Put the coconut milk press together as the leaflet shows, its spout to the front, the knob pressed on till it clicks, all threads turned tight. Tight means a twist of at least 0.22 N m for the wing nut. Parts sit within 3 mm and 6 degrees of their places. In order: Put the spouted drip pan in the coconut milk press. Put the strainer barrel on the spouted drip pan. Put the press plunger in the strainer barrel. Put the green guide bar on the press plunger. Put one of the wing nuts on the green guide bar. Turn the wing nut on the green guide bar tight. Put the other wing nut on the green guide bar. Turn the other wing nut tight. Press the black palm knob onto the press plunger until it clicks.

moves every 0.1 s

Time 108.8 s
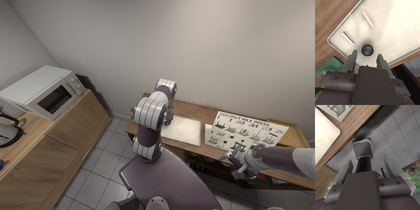C552 R593656271499600499568500426094e573538244 L521703365500600500543500410060e510583337 E547552

L499519499
L499520499500500500500
L500516499
L500512499
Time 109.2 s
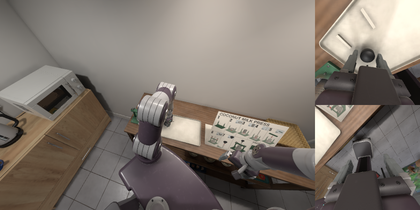C552 R593656271499600499568500426094e573538244 L521712365500600500543500409057e511590340 E547552

L500507499
L500503499
hold
hold
L499499499500500500460
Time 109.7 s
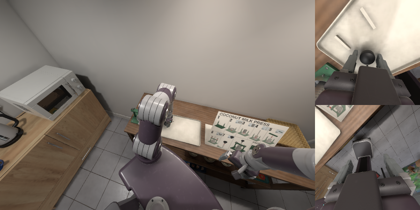C552 R593656271499600499568500426094e573538244 L521714365500600500543500410057e511592341 E547552

L499499499500500500460
L500499499500500500460
L500499499500500500490
L500499499500500500490
L500499499501500500490
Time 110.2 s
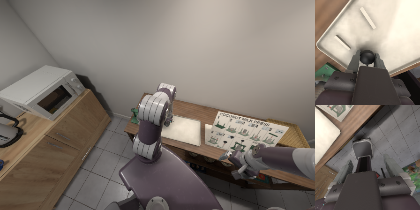C552 R593656271499600499568500426094e573538244 L521714365500600500543500410043e511592341 E547552

hold
L499499499500500500500
hold
hold
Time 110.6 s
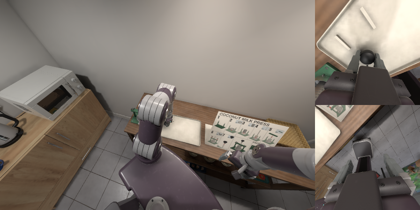C552 R593656271499600499568500426094e573538244 L520714365500600500543500410043e511592341 E547552

L500499499
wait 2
L500496499
L500492499
L500482499
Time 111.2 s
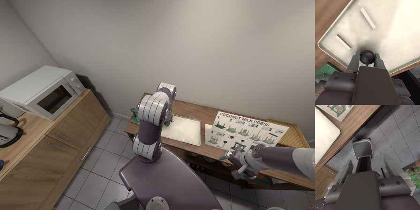C552 R593656271499600499568500426094e573538244 L521712365500600500543500410043e511591340 E547552

L498472500e494479489
L493461501500498500500
L487454503499497500500
L476453507499494500500
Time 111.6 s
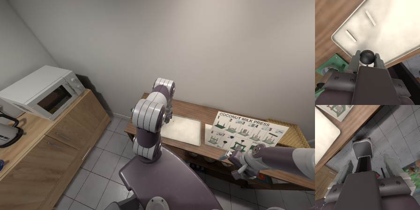C552 R593656271499600499568500426094e573538244 L518697366501600501545500411043e507578335 E547552

L466456510499491500500
L458459513500489501500
L454462515500489501500
L452464515499488501500
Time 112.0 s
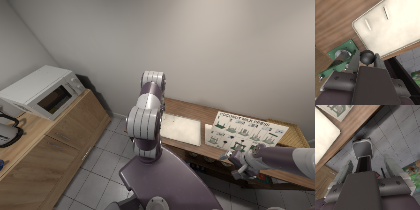C552 R593656271499600499568500426094e573538244 L501679372501600501557500418043e496566330 E547552

L452464514499488501500
L452464515500488501500
L452465515500488501500
L455469513500489501500
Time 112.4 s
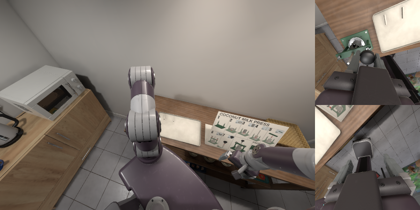C552 R593656271499600499568500426094e574538244 L481664378502600501571499430043e486560328 E547552

L461474511500490501500
L470483509500492501500
L480493506499495501500
L490500502500497501500
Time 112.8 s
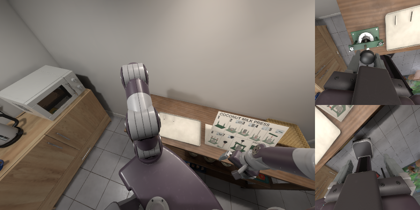C552 R594656271499600499568500426094e574538244 L468657382501600500579499438043e481559329 E547552

L496502500
hold
hold
hold
hold
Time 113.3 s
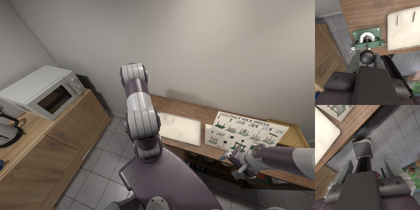C552 R594656271499600499568500426094e574538244 L467658383500600500579500439043e480559329 E547552

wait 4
L499501497
L498503495
L497506493
L496509492
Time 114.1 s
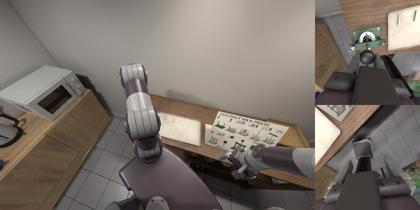C552 R594656271499600499568500426094e574538244 L466660381501600500579500439043e480559329 E547552

L496510493500500501500
L497510495
L499509496
L500507498500500500500
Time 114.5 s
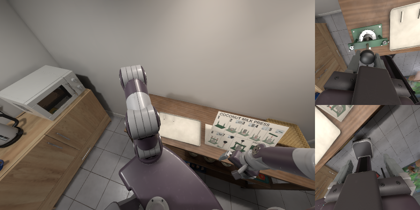C552 R594656271499600499568500426094e574538244 L465665380500600500579500439043e479561330 E547552

L500506499
L500506499
L500504499
L500502499
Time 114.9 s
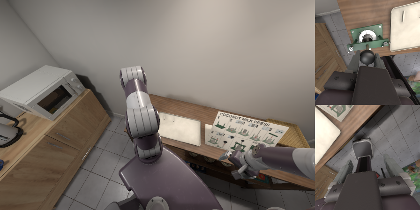C552 R594656271499600499568500426094e574538244 L465668380500600500579500439043e479563331 E547552

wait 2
L500501499
L500502499
L500503498
L500506498
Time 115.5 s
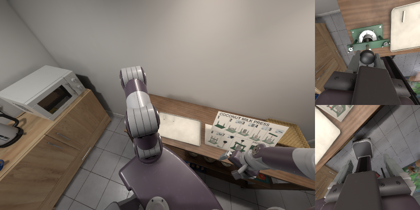C552 R593656271499600499568500426094e573538245 L465668380500600500579500439043e478563332 E547552

L500508499
L501510498
L500510499
hold
L500511499
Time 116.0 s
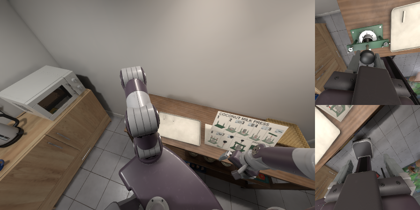C552 R593656272499600499568500426094e573538245 L465668381500600500579500439043e478564333 E547552

hold
hold
L500509498
L500506498
L500502499
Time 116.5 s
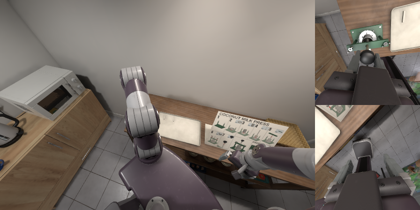C552 R593656272499600499568500426094e573538245 L465668380500600501579500439043e478563332 E547552

L500496499
L500490499
L500485499
L500485498
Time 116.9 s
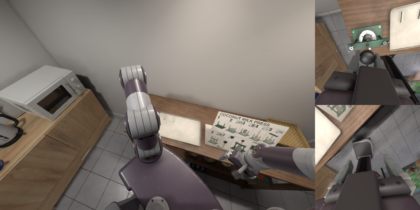C552 R594656271500600499568500426094e574538244 L465665379500600500579500439043e479561330 E547552

L500487498
L500490499
L500494499
L500497499
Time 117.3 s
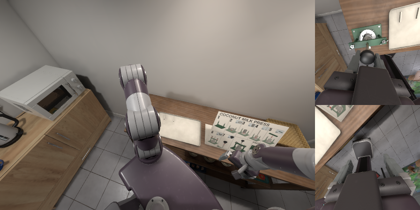C552 R594656271500600499568500426094e574538244 L465661379500600500579500439043e479559328 E547552

hold
hold
L500501499
L500504499
L500508498
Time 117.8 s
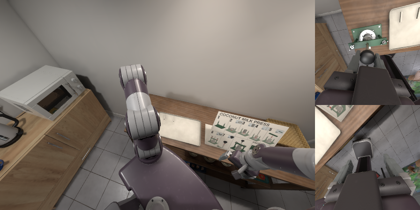C552 R594656271499600499568500426094e574538244 L465663380500600500579500439043e479560329 E547552

L500512498
L500512499
L500509499
Re500499500 L500505498e500506500
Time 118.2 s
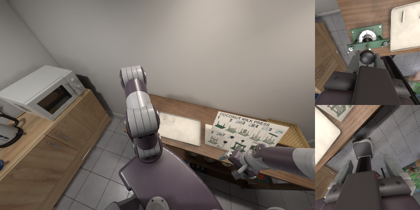C552 R594656271500600499568500426094e574538244 L465668379500600500579500439043e479563331 E547552

L500502498
hold
hold
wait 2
L500500499500500500518
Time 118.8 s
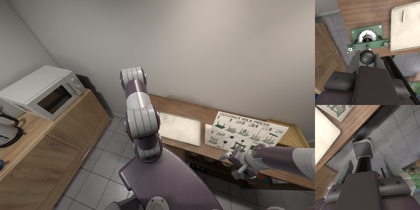C552 R594656271499600499568500426094e574538244 L465668379500600500579500439043e479564331 E547552

hold
hold
hold
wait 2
L500496499
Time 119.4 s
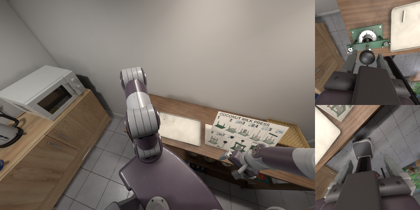C552 R594656271499600499568500426094e574538244 L465669380500600500579500439061e479564331 E547552

L500491499
L500483498
L498474495500500500510
L492469488
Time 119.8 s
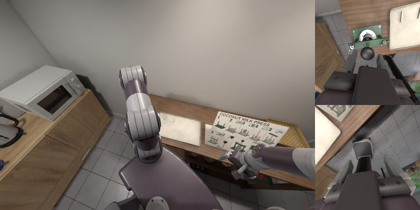C552 R594656271500600499568500426094e574538244 L464662379500600500579500439069e479560327 E547552

Re499500500 L486469479500500500514e498477480
Re499500500 L479476471e495476480
Re499500500 L475484466499500500506e493480482
L478491470e493486485
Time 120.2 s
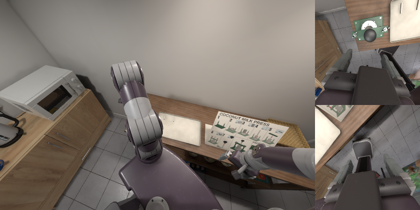C552 R593656271499600499568500426094e573538244 L456652368500600501579500439089e477551319 E547552

Re501499500 L484496477e495490491
L491498486e496495495
L496499493e498499497
L498499497e499500499
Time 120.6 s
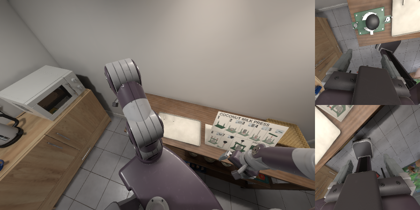C552 R594656271500600499568500426094e574538244 L452651362500600500579500439089e476548316 E547552

Le499500500
hold
hold
hold
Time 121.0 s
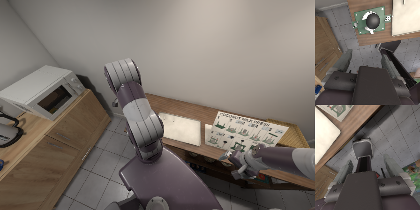C552 R594656271500600499568500426094e574538244 L451651362500600500579500439089e476548316 E547552

hold
hold
hold
hold
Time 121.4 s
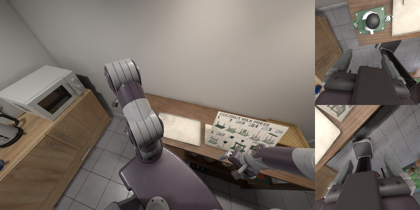C552 R594656271500600499568500426094e574538244 L451651362500600500579500439089e476548316 E547552

done
